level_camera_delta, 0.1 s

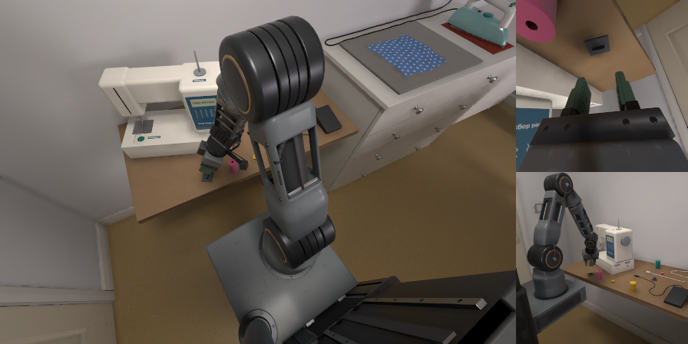R -172 610 392, -47 88 2, -10 -3 -99, 42. Base. Camera 705, 0 86 51, 100 0 0

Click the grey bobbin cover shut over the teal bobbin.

R500535499503497498500 B500500500
